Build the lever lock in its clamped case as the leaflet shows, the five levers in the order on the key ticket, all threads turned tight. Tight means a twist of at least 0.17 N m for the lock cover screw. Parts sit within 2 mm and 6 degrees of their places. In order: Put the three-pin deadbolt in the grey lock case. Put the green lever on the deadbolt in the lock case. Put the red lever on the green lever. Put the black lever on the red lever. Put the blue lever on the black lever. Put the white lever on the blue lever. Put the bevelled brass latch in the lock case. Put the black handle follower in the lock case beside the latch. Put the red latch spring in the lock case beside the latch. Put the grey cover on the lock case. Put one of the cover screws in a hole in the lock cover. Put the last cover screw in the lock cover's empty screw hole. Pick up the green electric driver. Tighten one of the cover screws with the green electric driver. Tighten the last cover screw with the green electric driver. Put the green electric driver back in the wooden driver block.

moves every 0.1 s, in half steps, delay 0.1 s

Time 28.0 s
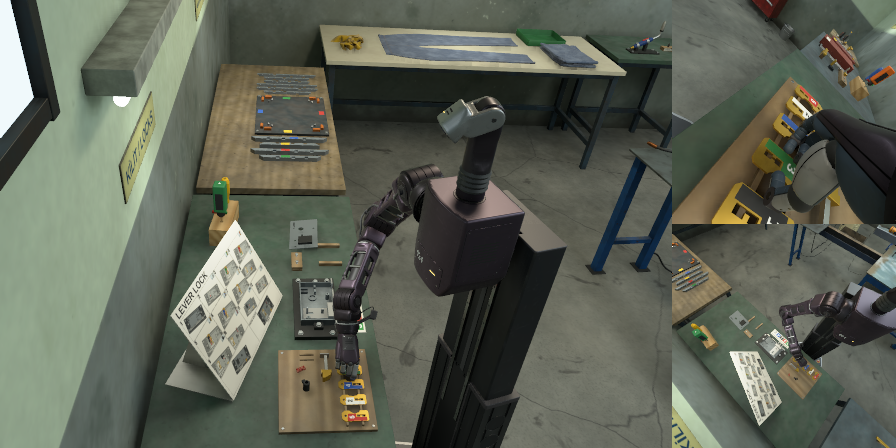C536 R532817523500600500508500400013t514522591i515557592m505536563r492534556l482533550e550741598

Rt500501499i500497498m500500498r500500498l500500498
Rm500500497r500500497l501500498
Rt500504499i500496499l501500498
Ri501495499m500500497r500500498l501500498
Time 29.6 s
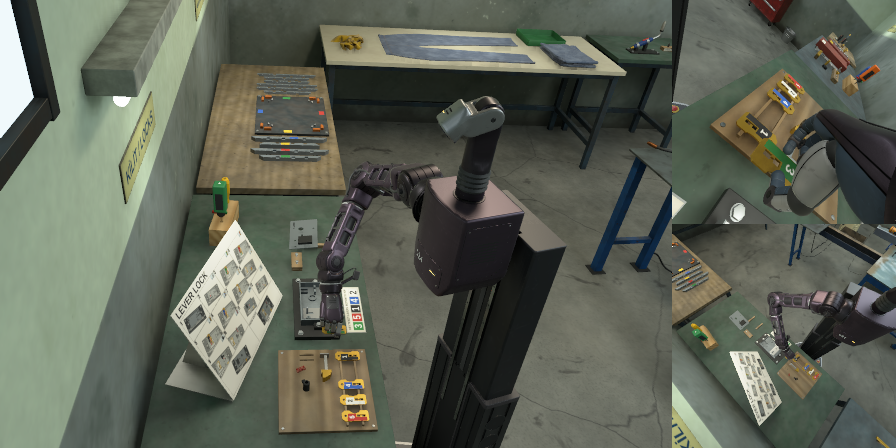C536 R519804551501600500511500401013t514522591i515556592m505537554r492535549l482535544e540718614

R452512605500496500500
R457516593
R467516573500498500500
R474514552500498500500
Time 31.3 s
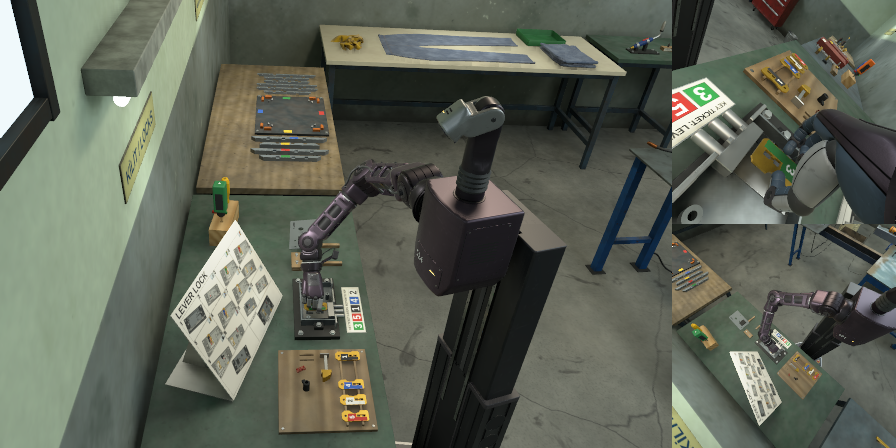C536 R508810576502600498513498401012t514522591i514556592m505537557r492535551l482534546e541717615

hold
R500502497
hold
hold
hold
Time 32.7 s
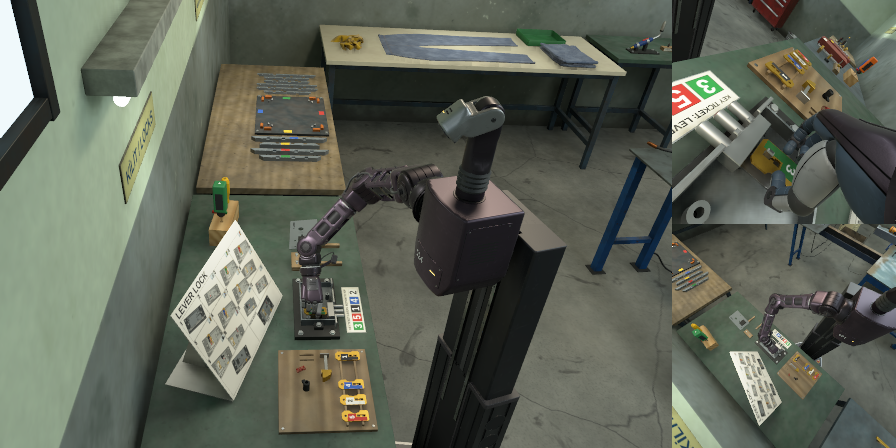C536 R508814576504600498513497401012t514522591i514556592m505537557r492535551l482534546e541721612

hold
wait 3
Rt500501500i500498499
Rt499500500i500499500
Rt500498500i500502500
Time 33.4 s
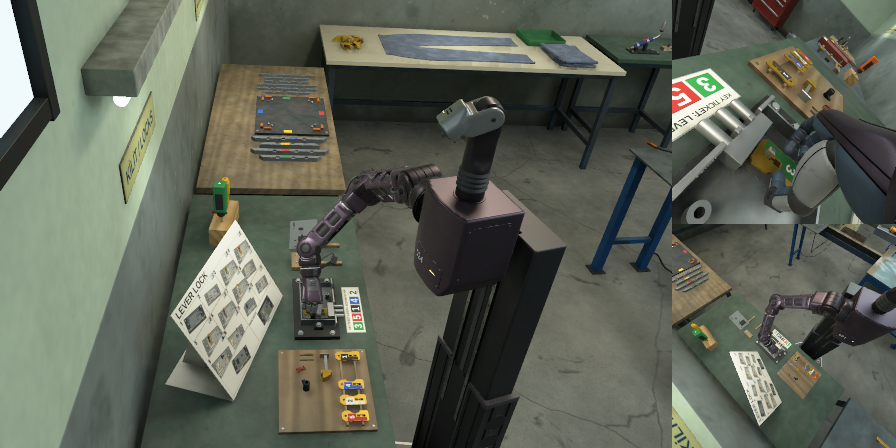C536 R508815576504600498513497401012t514522591i514556592m505537557r492535551l482534546e541722612

Rt500496500i500504500
Rt500497500i499505500m500500501r500500501l500500501
Rm500500503r500500502
Rm500500504l500499502
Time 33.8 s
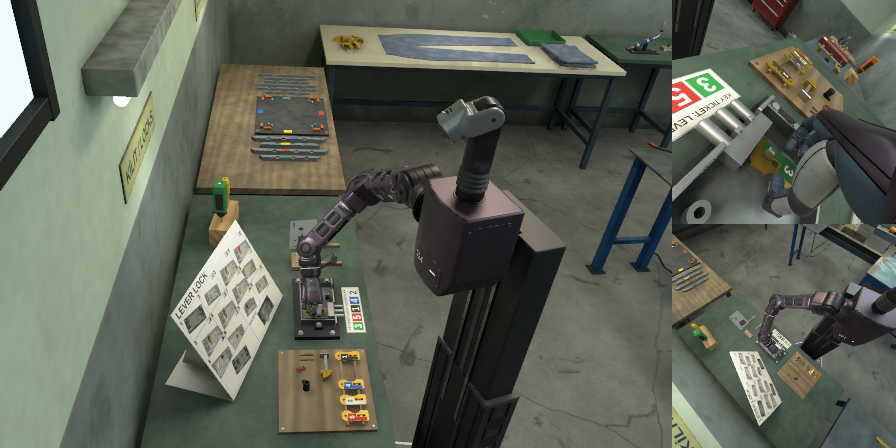C536 R508815576504600498513497401018t514518591i514560592m505536557r492535551l482534546e541722612

Rr500500502l500499502
R500488497i500500499m500500502
R500470497l500500501
R505450486502500507500r500499501l500500501
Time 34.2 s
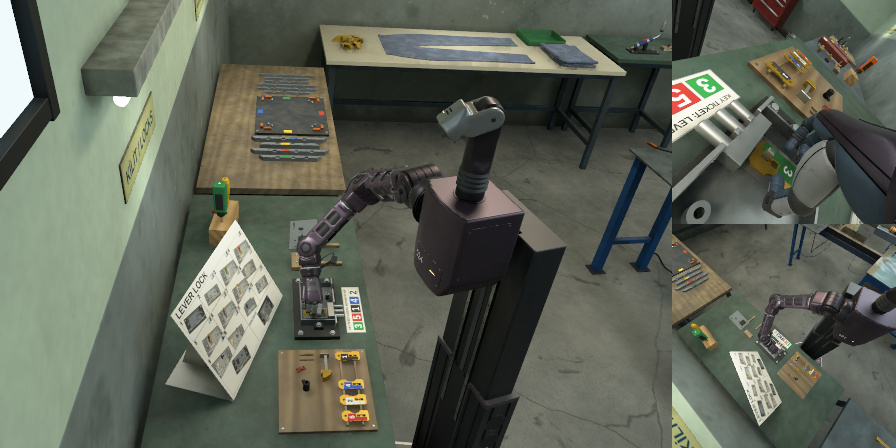C536 R507814576504600498513497401018t513518591i514560592m505536561r492535553l482533548e541722612

R514436461504500517500m500500501r500499502
R524442441504500525500r500499501l500500501
R526462432503500527500r500500501
R525482434501502525500
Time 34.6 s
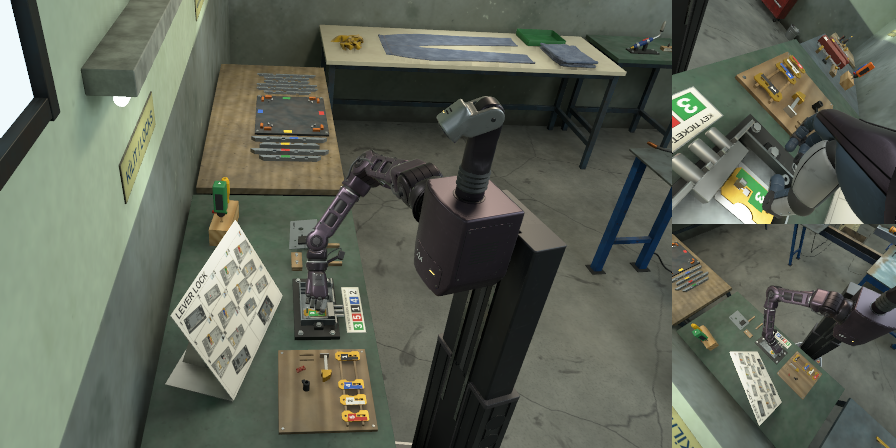C536 R510803569492600500513501401018t513518591i514560591m505536562r492534555l482533550e541711618

R521488435500502524500
R524488425494502524500
R533488403487500523500
R541486383480500522500e569574486
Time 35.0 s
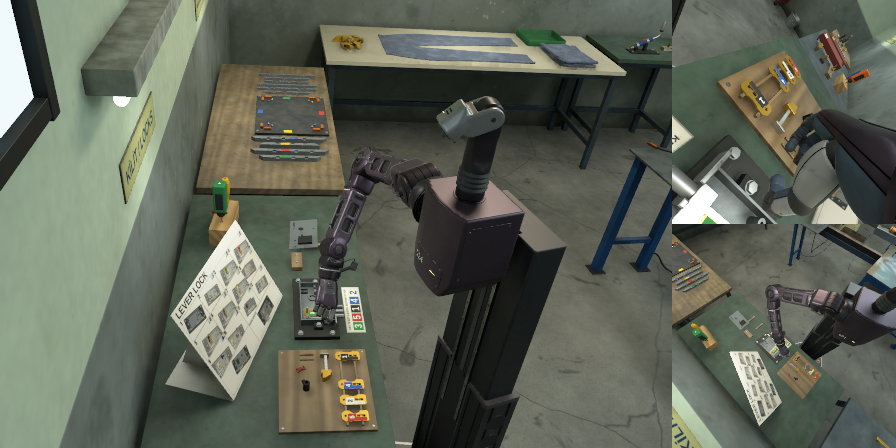C536 R514801557476597499512502401018t513518591i514560591m505536562r492534555l482533550e541708619

R544488373478500518500
R544490370477500511500
R540496366479500500500
R538504362482498490500
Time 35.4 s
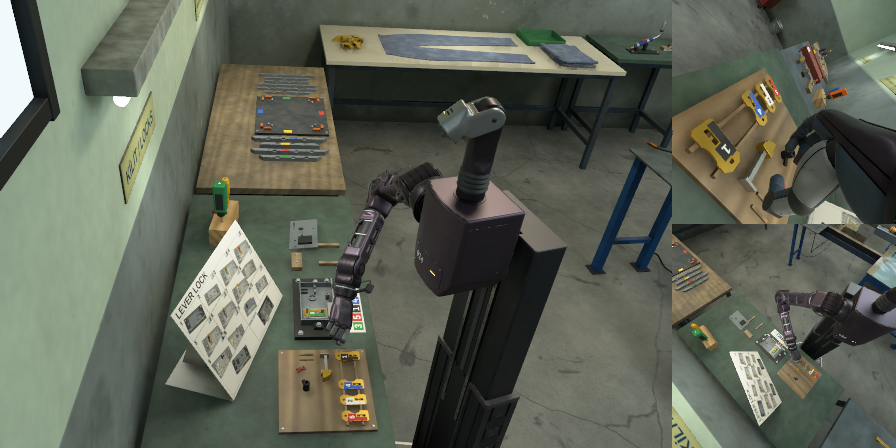C536 R521799533467593485512489401018t513518591i514560591m505536562r492534555l482533550e555724614

R537510361490498478500
R537516364496498472500
R534526369508500467500
R533536379520500469500e510580369
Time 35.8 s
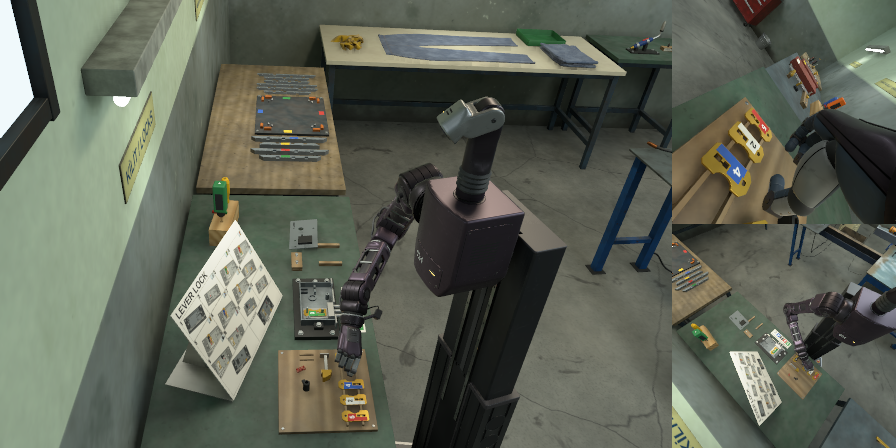C536 R529801507480596480511481402018t513518591i514560591m505536562r492534555l482533550e560742598

R527540395526500475500
R521536417526500480500
R515528438522502485500
R511520458515502489500
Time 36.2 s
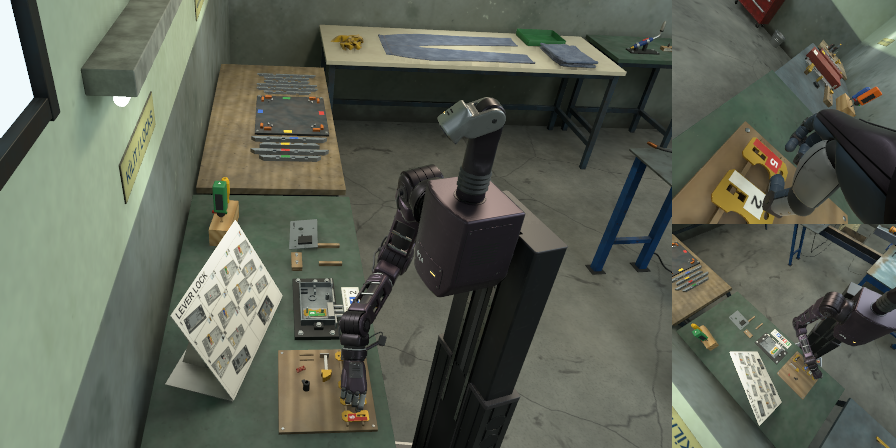C536 R534808489496600495509495400018t513518591i514560591m505536562r492534555l482533550e560755574

R507512477508500494500
hold
hold
hold
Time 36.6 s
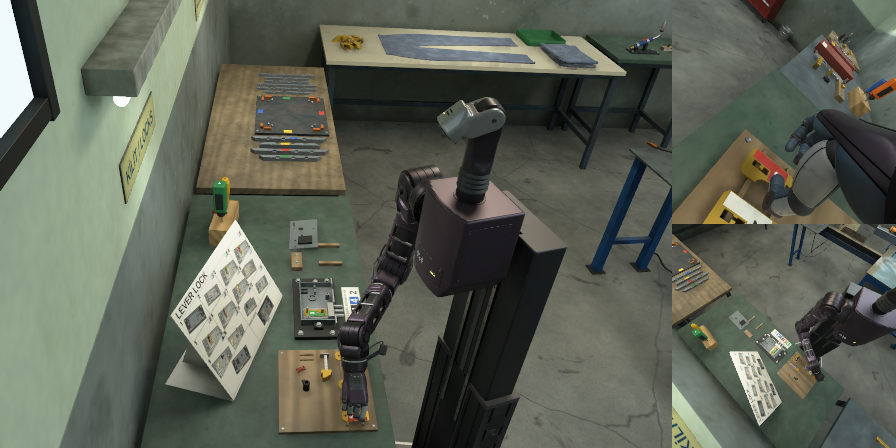C536 R535811485500600500508500400018t513518591i514560591m505536562r492534555l482533550e559757566

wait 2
R499512499
R499522499500502500500
R499528499
R501526499
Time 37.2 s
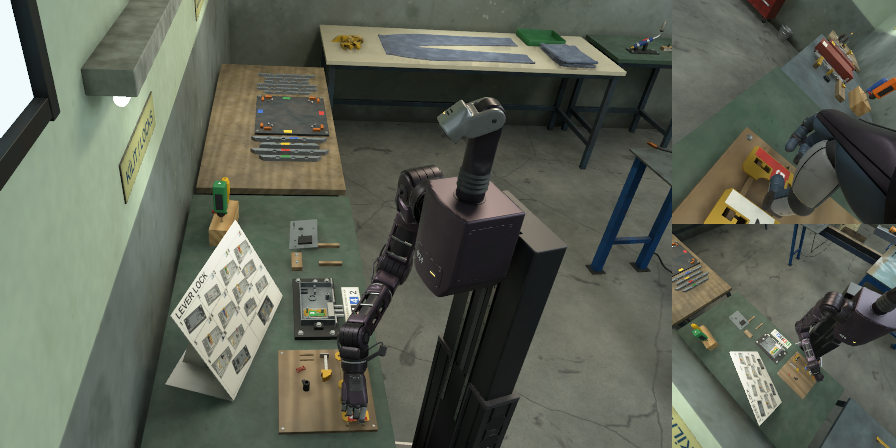C536 R535812485500600500508500400018t513518591i514560591m505536562r492534555l482533550e559757566

R501520499
R500514497
R499508499
hold
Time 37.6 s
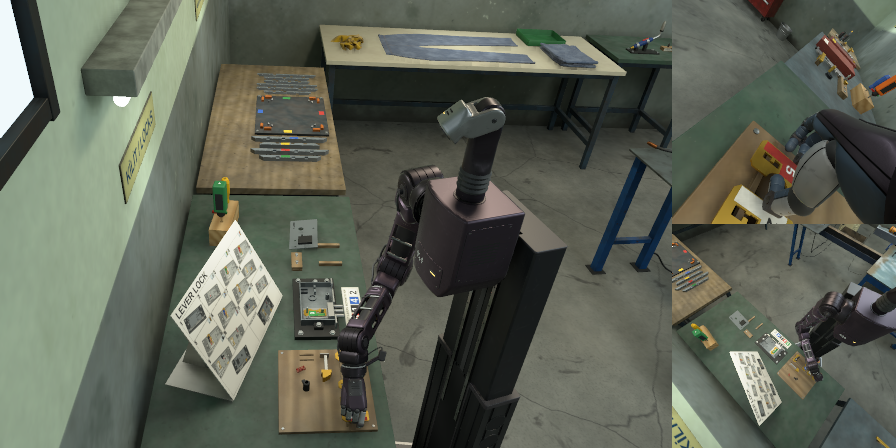C536 R535816485500600500507500400018t513518591i514560591m505536562r492534555l482533550e559758565

hold
hold
Rt501505500i501495501
hold
Ri501495500
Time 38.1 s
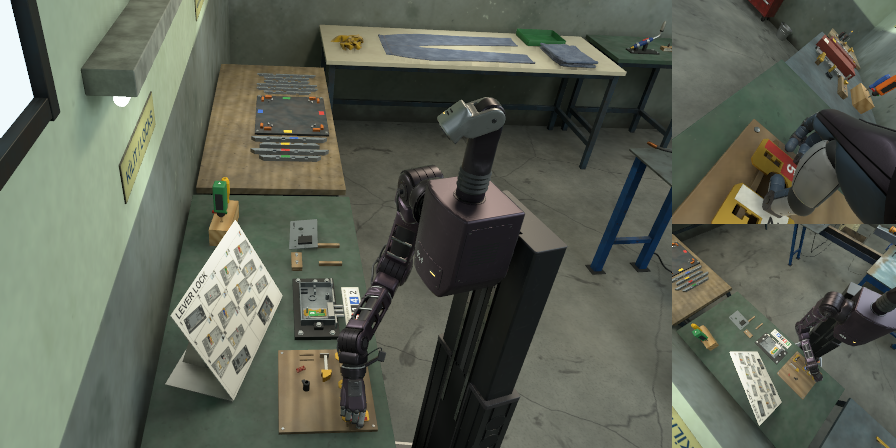C536 R535817485500600500507500400017t514519591i514559591m505536562r492534555l482533550e559758565

Ri500495500
Rt500498499i500498499
Rt500501498i501496498m500500498r500500499l500500499
Rt500503498m500500497r500500497l501500498
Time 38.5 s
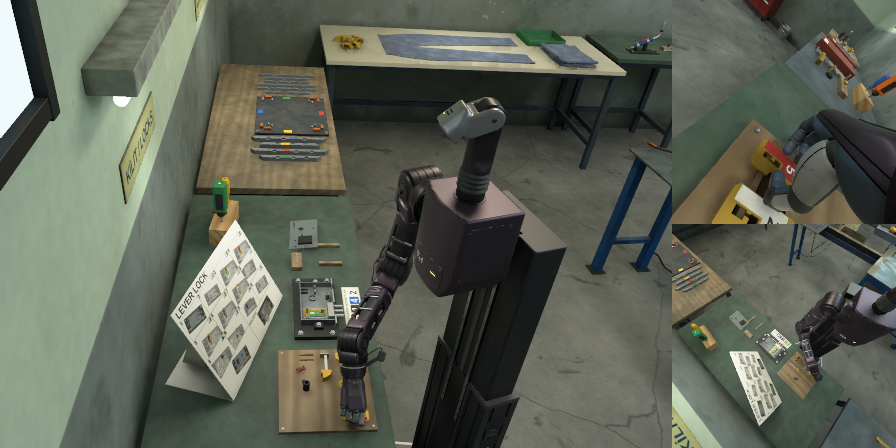C536 R535817485500600500507500400012t514521591i514555592m505536562r492534555l482533550e559758565

Rt500505499i500496499
Ri500496499m500500497l501501498
Rr499500498l500500498
Rm500500497r499500498l500500498
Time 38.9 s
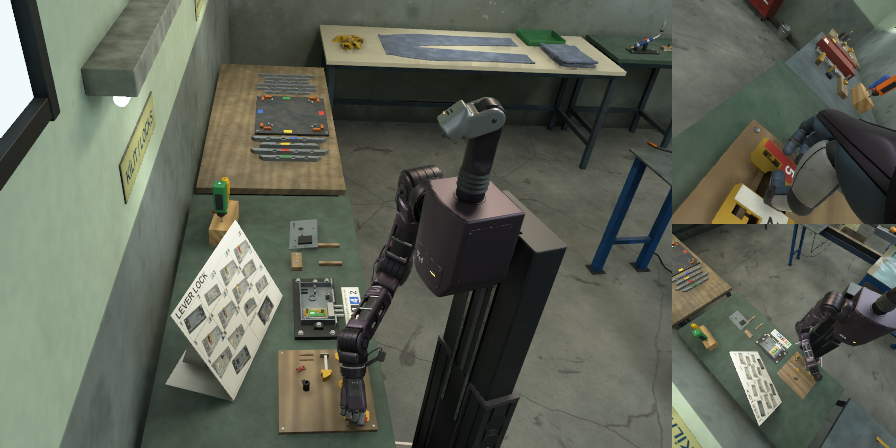C536 R535817485500600500507500400011t514522590i515555592m505536559r492534552l483533548e559758565

R501492499r500500498l500500498
R500474500
R493458520499498501500t500502499m500501498r500501498l500501499
R482454556t500501499i501497499m500501499
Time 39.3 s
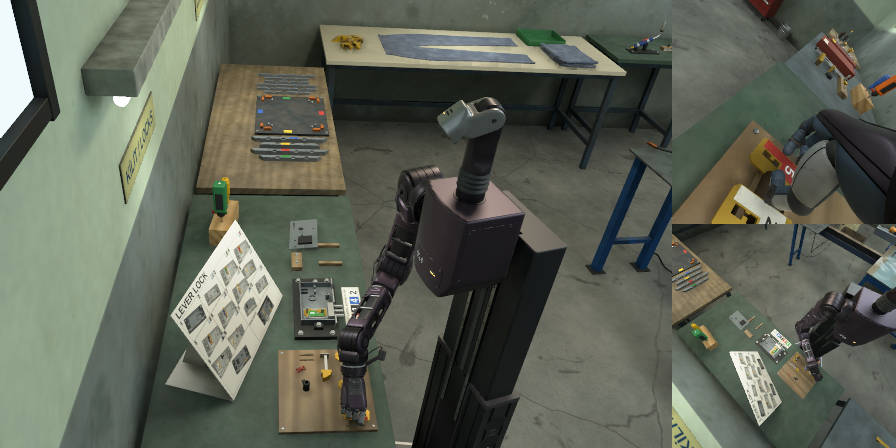C536 R535815485500600500507500400011t514523591i514555592m505536556r492534550l482533545e559757566

R472458591500498500500m500500501r500501500e486472587
R468464611r500500501l500500501e484460599
R464472618500498497500i500497499e478450602
R462478620t499502499
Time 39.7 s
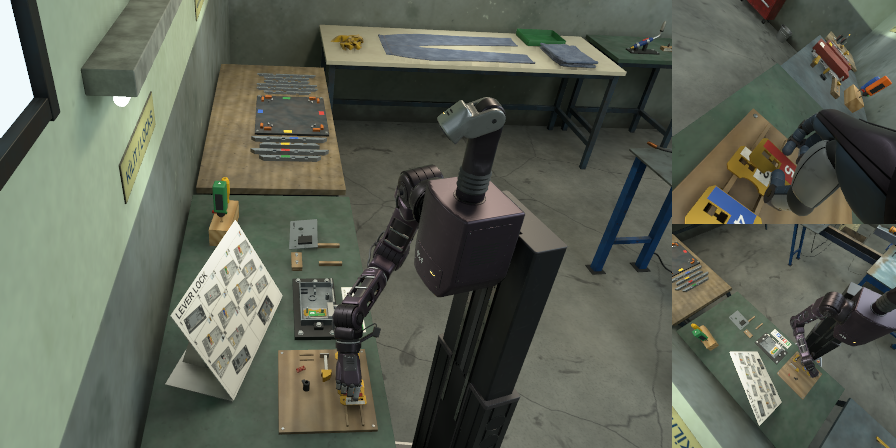C536 R531807500500600500508500400011t515522591i515555592m505537556r492535550l482534545e557753580

R461484618499496499500t499504498i500495498
R462490620i501494498m500500499r500500499l500500499
R462496620t500504498l500501499
R463500622500498500500m500501498r500501498e482426570
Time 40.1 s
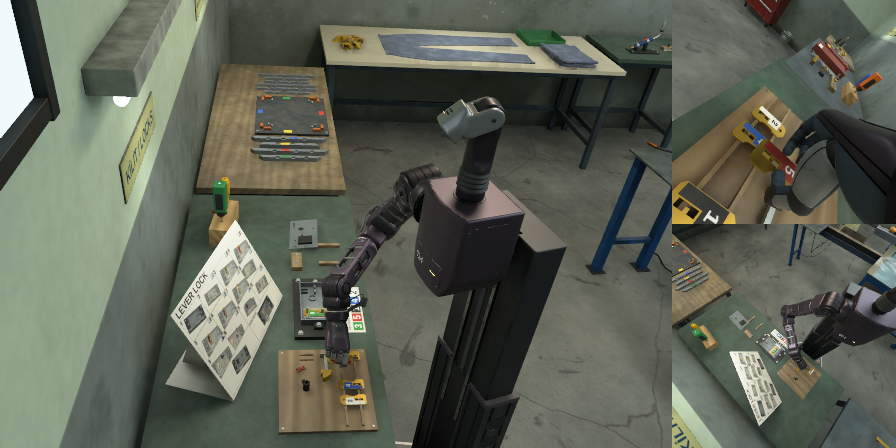C536 R524803523501600499510499401011t514523591i514555592m505537556r492535550l482534546e552740599

R461506621t500503499
R461510621500498500500t500502499i501496498m501500500r499500500
R462512620500498497500m500500502r500499501l501499501
R465514617r500499502
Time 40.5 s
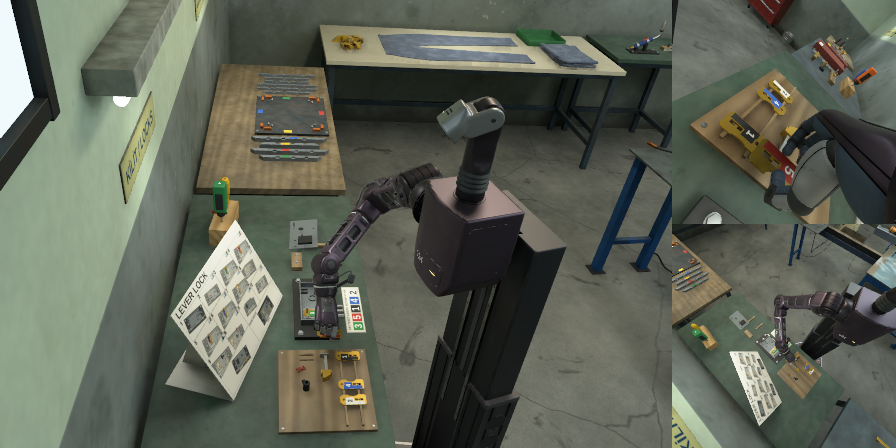C536 R516804546501600498512498401011t515523591i515554592m505537554r492536549l482535545e549727611

R467514608500498500500m500500502
R471514595500498500500
R476512575
R483510555501498499500
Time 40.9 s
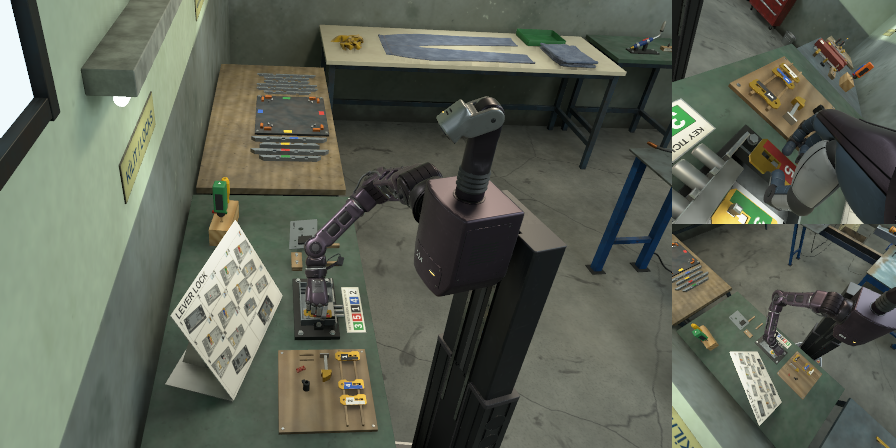C536 R510807568501600498513497401011t515523591i515554592m506537557r492535550l482534546e549722614

R489506533
R495502514
hold
hold
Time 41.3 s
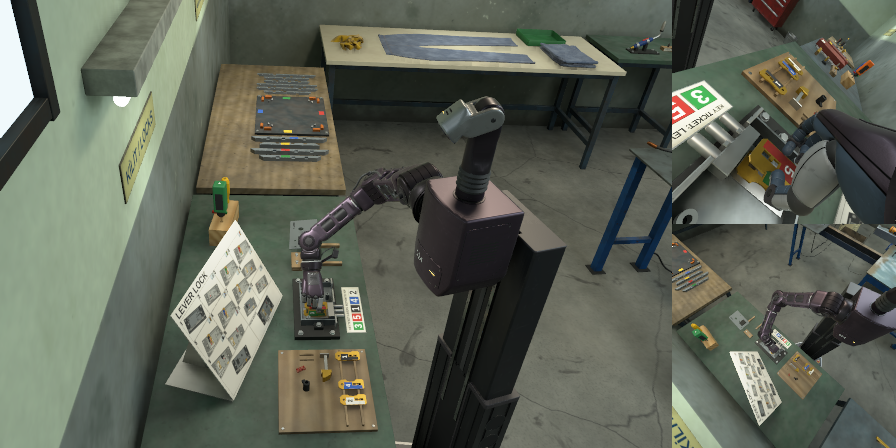C536 R507808576502600498513498401011t515523591i515554592m506537557r492535550l482534546e548722614

hold
R500502497501496499500
R500504497501494499500
R498506496501494499500
R500506497
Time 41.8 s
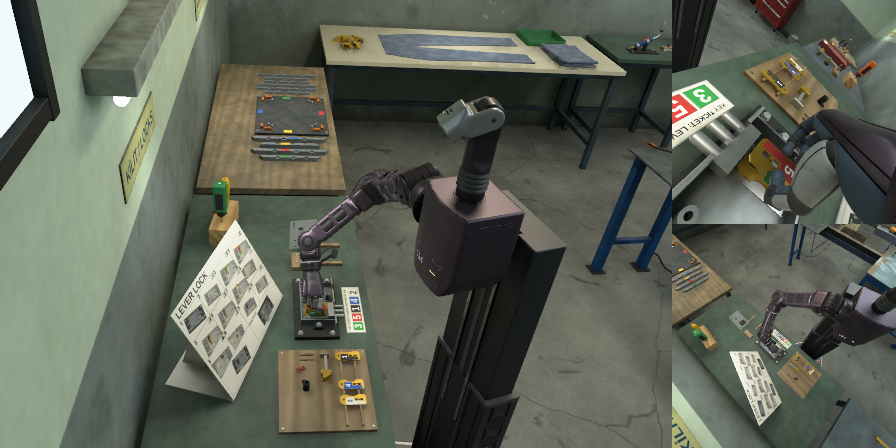C536 R507809576503600498515498401011t515523591i515554592m506537557r492535550l482534546e548723613

R500504497
R501504499
hold
R500504497
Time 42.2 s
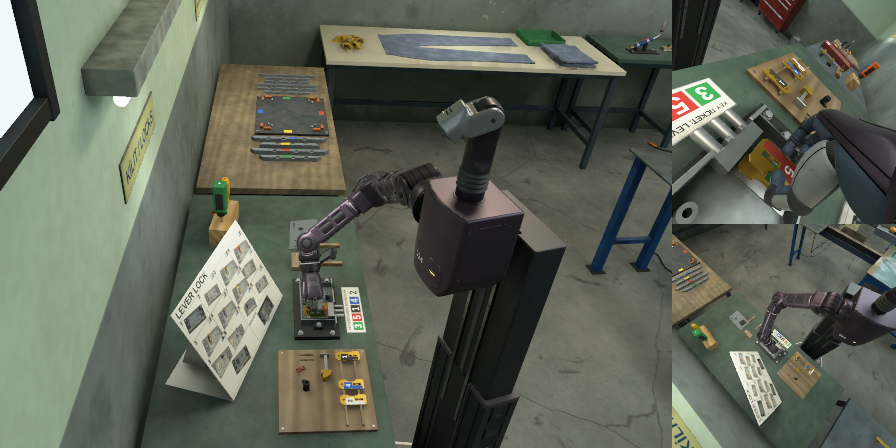C536 R507810576503600499517498401011t515523591i515554592m506537557r492535550l482534546e547724613

hold
hold
hold
R501504499
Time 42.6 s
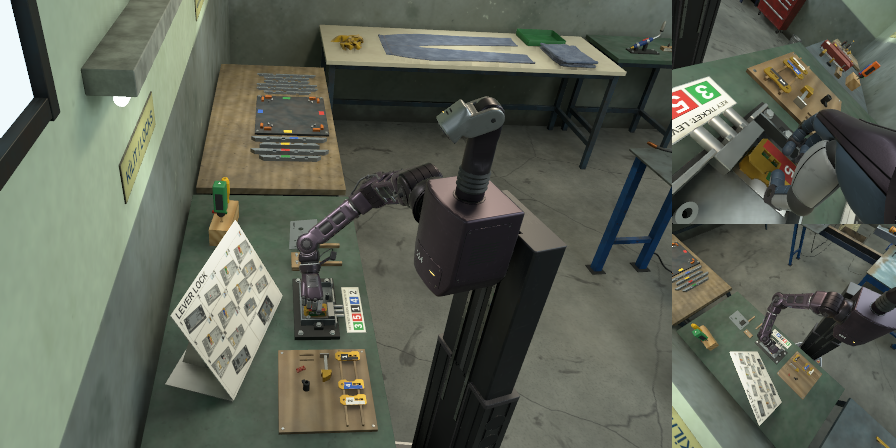C536 R507810576503600499517498401011t515522591i515554592m506537557r492535550l482534546e547725612

R501510499
R501514499
R500514497
R500514497
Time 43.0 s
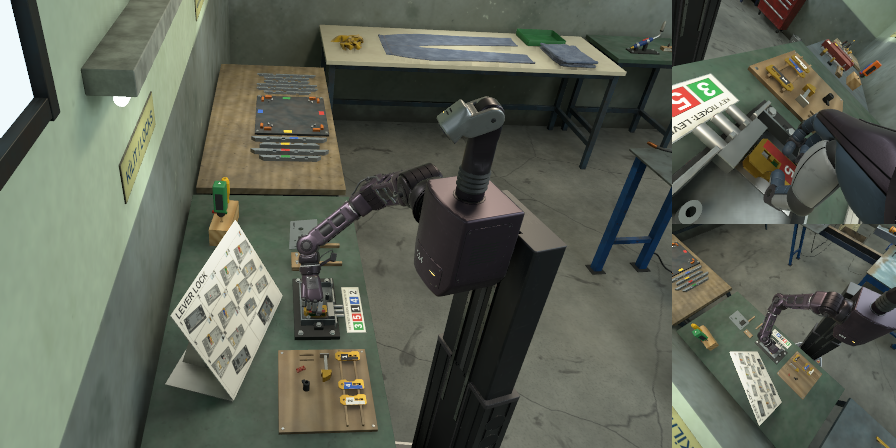C536 R507812576503600499517498401011t515522591i515554592m506537557r492535550l482534546e547726611

R500514497500500500500
hold
hold
hold
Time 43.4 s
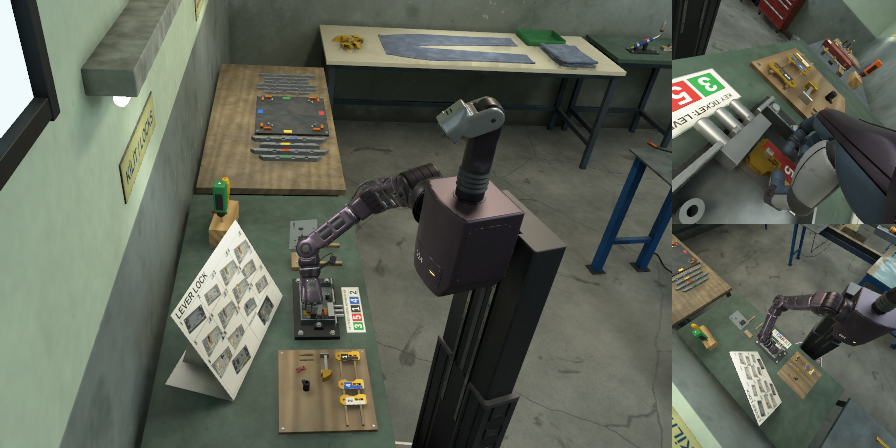C536 R507815576503600498517498401011t515522591i515554592m506537557r492535550l482534546e547728610

Rt499502499i500497499
Rt500501500i500499500
Rt500499500i500501500
Rt500496501i500503500
Rt500494501i500506500
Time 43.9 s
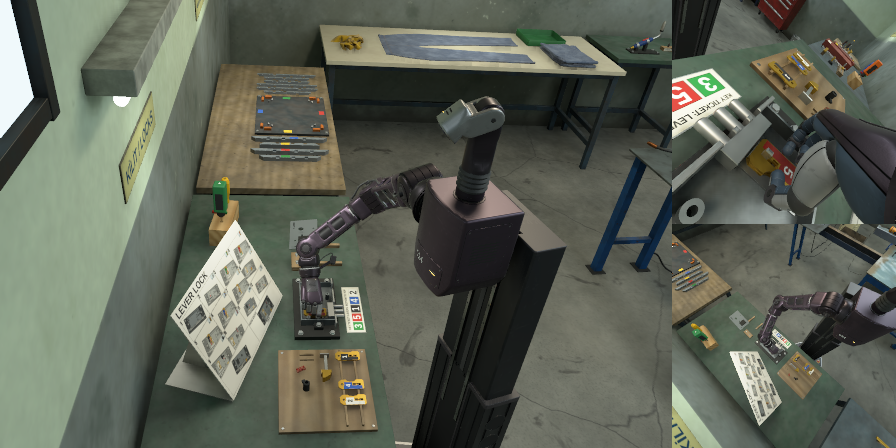C536 R507815576503600499517498401012t515522591i515555592m506537557r492535550l482534546e547728610

Rt499495499i499508499m500500502r500500502l500500501
Rt499497499i499505499m500499504r500499504l500499502
Ri499505499l500499502
R500496497i499504500m500500503l500499502
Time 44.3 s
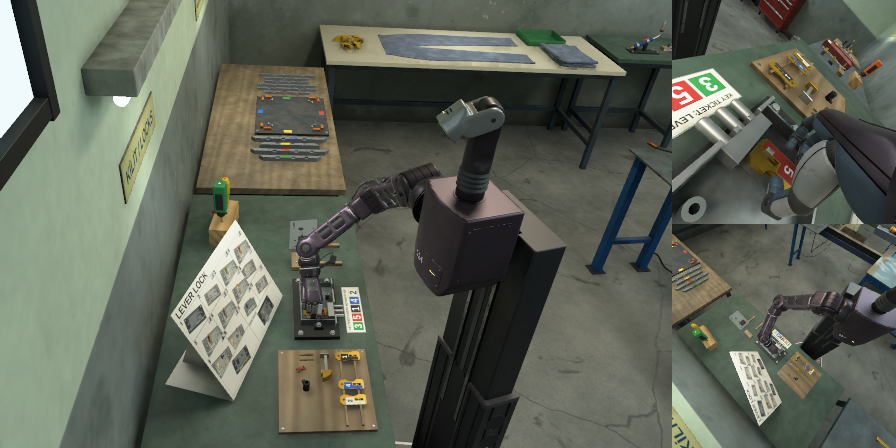C536 R507815576503600498517498401020t514516591i514560591m506536560r492534553l482533547e547728610

R501482496r500500502
R503464494i499504501l500500501
R510444482503502508500i499502501l501500501
R521432468507502519500i500499500
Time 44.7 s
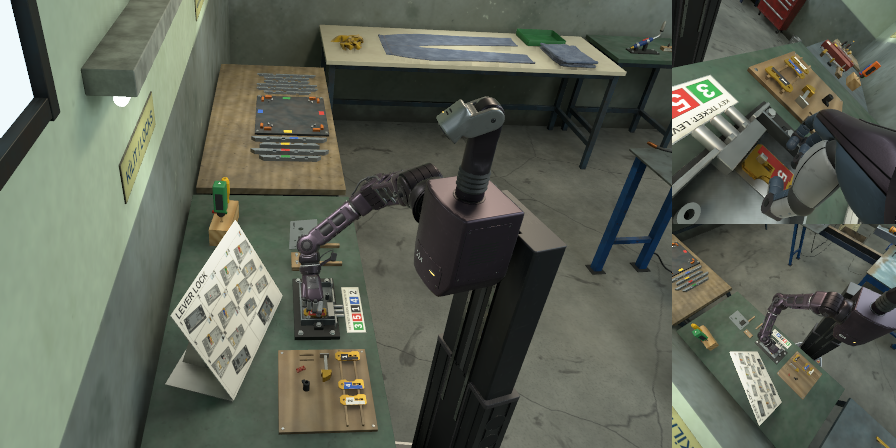C536 R508809575502600499516499401022t514516591i513564592m506537562r492534555l482532549e548723614

R542444435507504531500l500500501
R559460408505506537500
R570478386497506530500
R571488379491506516500
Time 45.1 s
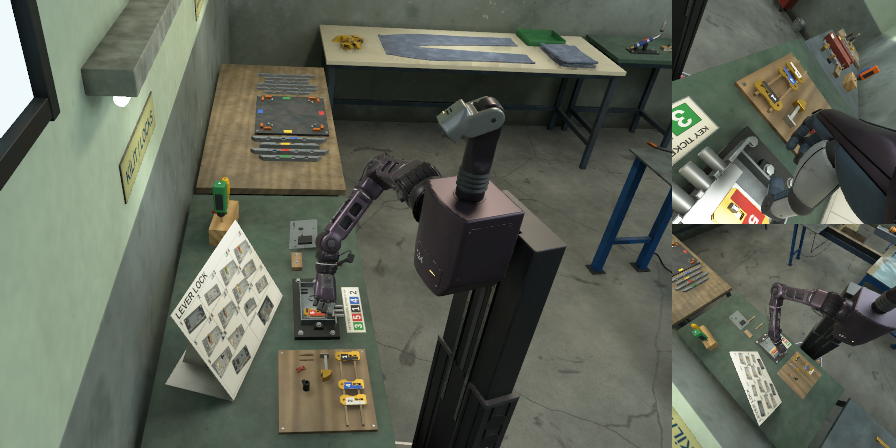C536 R515801564483599504513506401021t514516591i514563591m506537562r492534556l482532550e551713619

R563508388490506496500
R554524401490506481500
R540538420496504475500
R528544439501504474500e510568450
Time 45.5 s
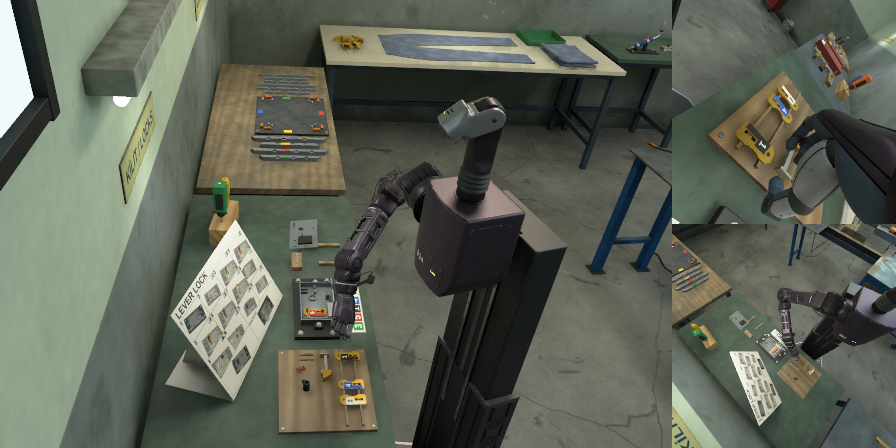C536 R527803543487599498509499400021t514516591i514563591m506537562r492534556l482532550e560724615

R519540458503502479500e506552457
R514530472502502483500
R508516485
hold
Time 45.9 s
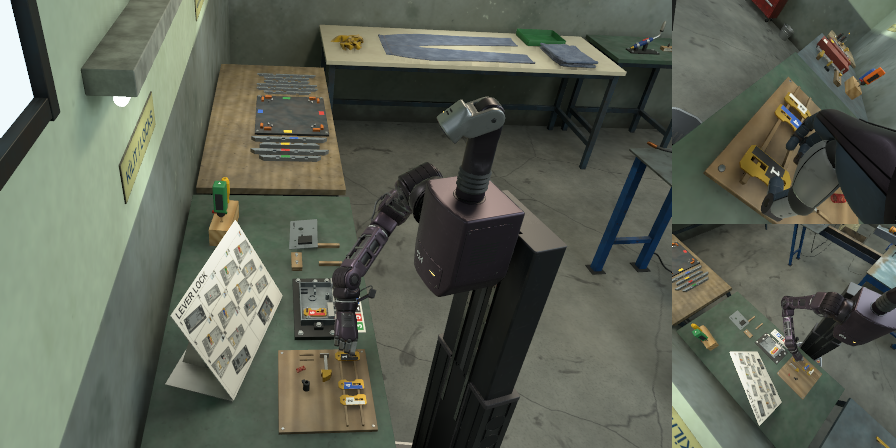C536 R531810535500600500508500400021t514516591i514563591m506537562r492534556l482532550e561735606

R500502497
hold
R500500497
R500506497
R501516499
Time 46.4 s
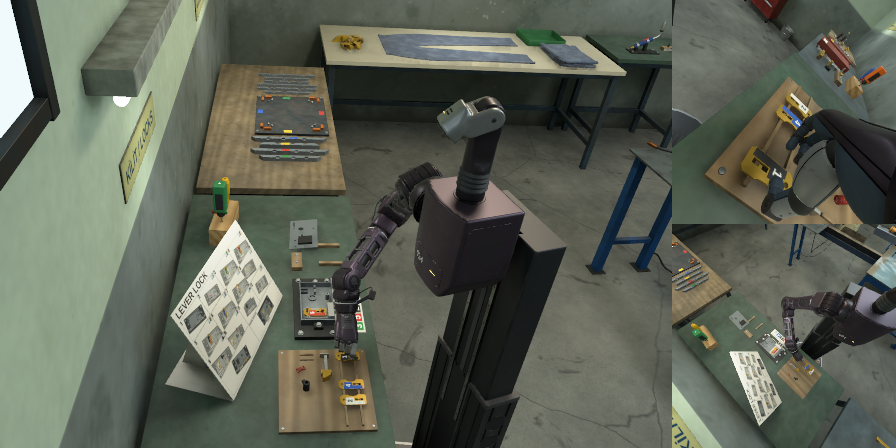C536 R531811535500600500508500400021t514516591i514563591m506537562r492534556l482532550e561736605

R500526500
R499528499
R499524499
R500518497
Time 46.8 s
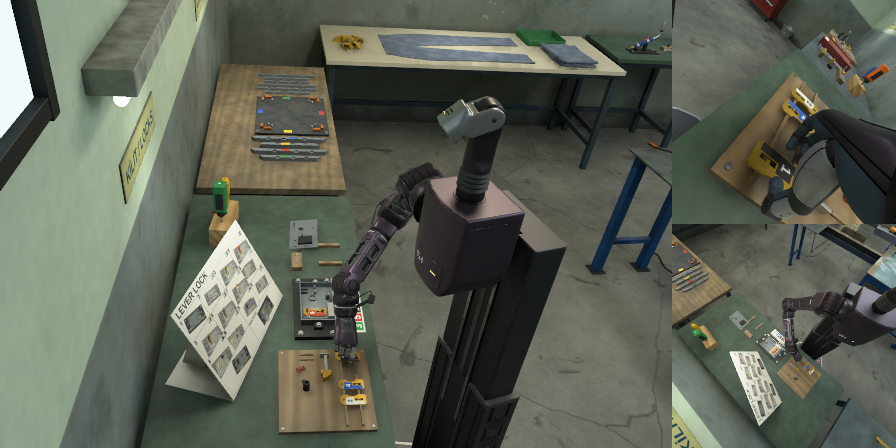C536 R531815535500600500508500400021t514516591i514563591m506537562r492534556l482532550e561737604

R500512497
hold
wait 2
Rt501505500i501495500
hold
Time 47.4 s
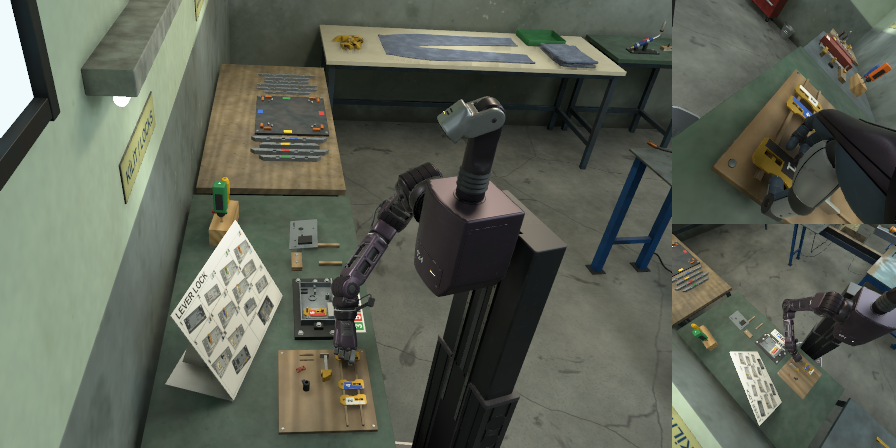C536 R531817535500600500508500400021t514516591i514563591m506537562r492534556l482532550e561738603

Ri500495500
Ri500495500
Rt499498500i500499500
Rt500501499i501497499m500500499r500500498l501501499
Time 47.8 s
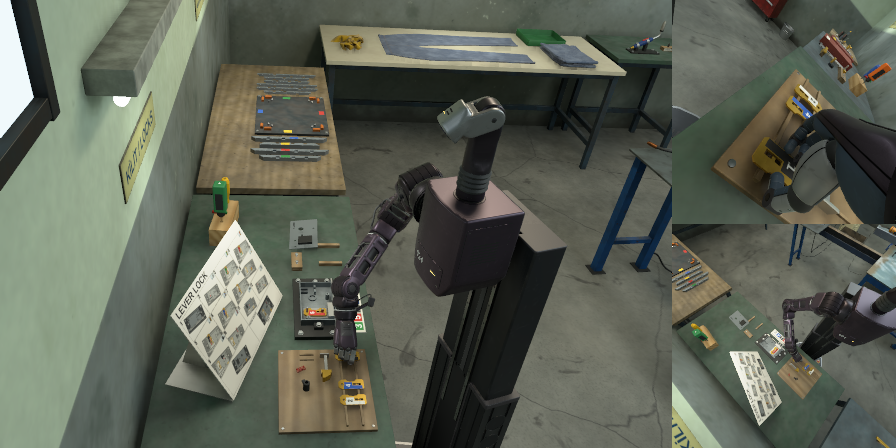C536 R531817535500600500508500400015t514520591i514557592m506537562r492534556l482532550e561738603

Rt500503498m500500497l501500498
Rt500505499i500496499r500500497l501500498
Rt500504499i500495499m500500497l500500498
Rm500500497r500500498l500500498
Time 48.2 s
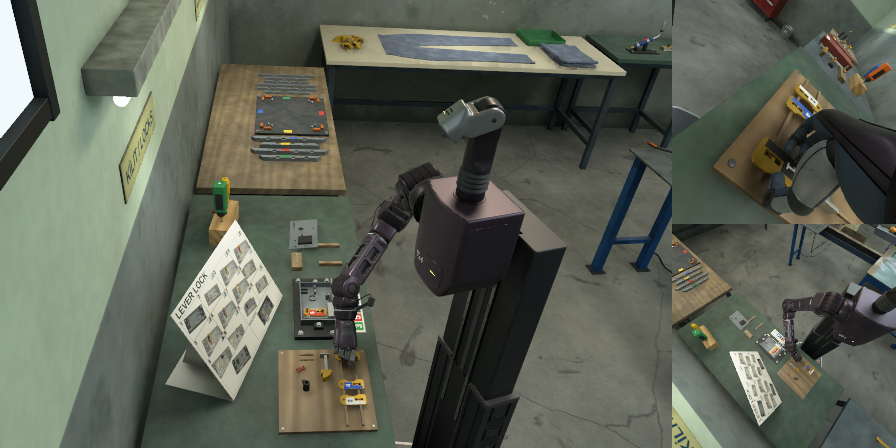C536 R531817535500600500508500400015t514520590i514557591m506537559r492534553l483533548e561738603

Rr500500498l500500498
Ri501495498m500500497r500500498
hold
Rm500500498r500501498l500501499
hold
R500498500
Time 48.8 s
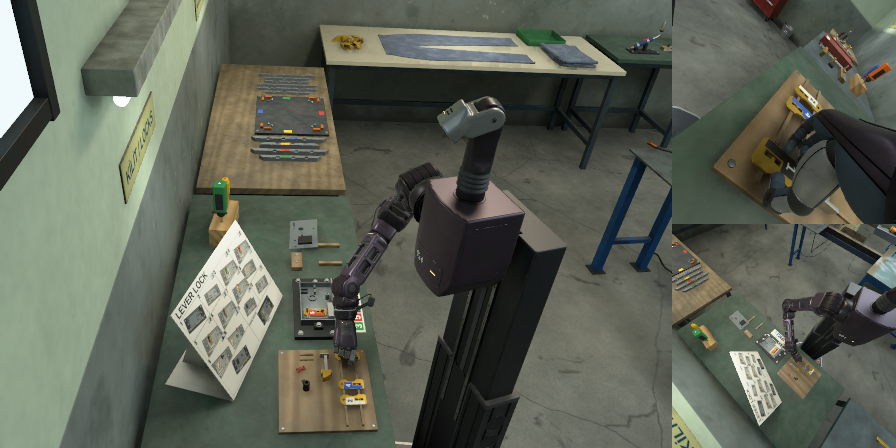C536 R531817535500600500508500400014t514520591i514557592m506537555r492534550l482533545e561738603

R499480501
R493460507r500501499l500501499
R479444532500498500500
R462442563501496499500
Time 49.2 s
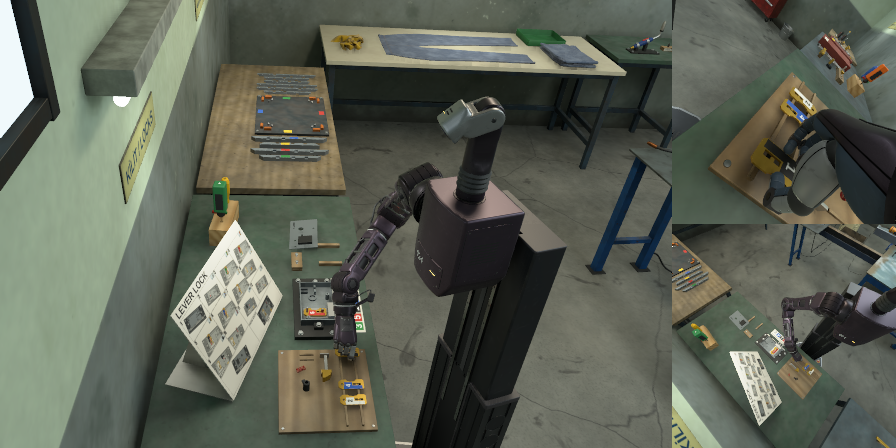C536 R530812537500600500508500400014t514520591i514557592m506537554r492535549l482534544e560736605

R445454591500494497500e458426553
R436472604498494496500
R434490610497494497500
R435502608499494499500
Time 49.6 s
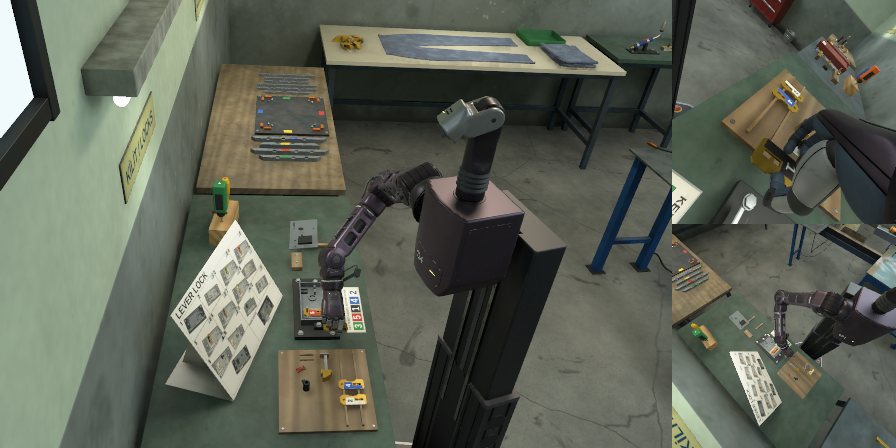C536 R520804554502600499511499401014t514520591i514557592m506537554r492535549l482535544e553724614

R441512595
R451516582499496499500
R465516560
R474514541500496500500
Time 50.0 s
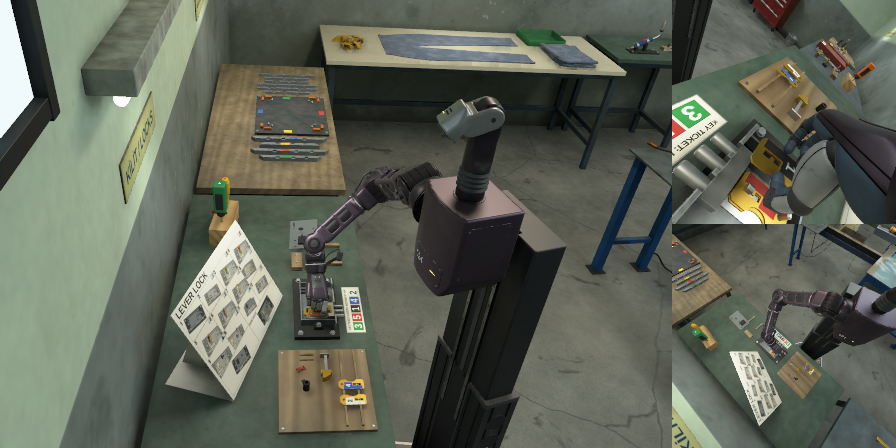C536 R510807572502600498514497401014t514520591i514557592m506537554r492535548l482535544e550721615

R487508521
hold
hold
hold
R500504497504508498500
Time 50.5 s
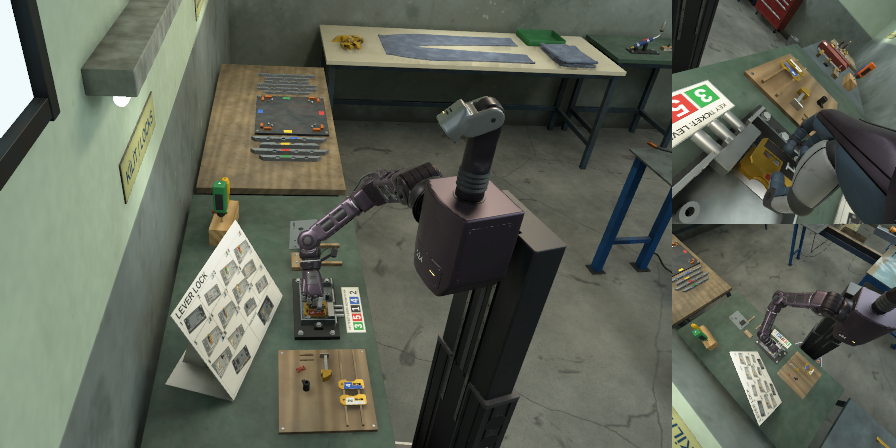C536 R507808577502600498515497401014t514520591i514557592m506537554r492535548l482535544e549723613

R499506499507512498500
R500508497507512498500
R501506499
hold
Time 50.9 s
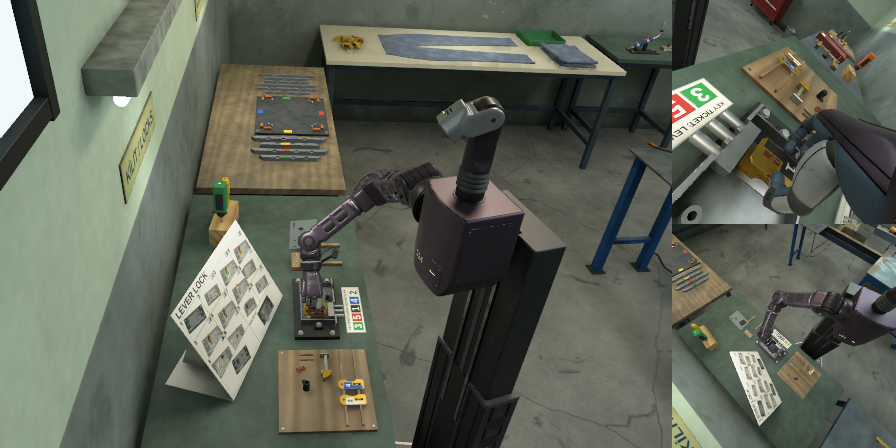C536 R507809577503600501510501400014t514520591i514557592m506537554r492535548l482535544e549723614

R501504499
hold
R500504497
hold
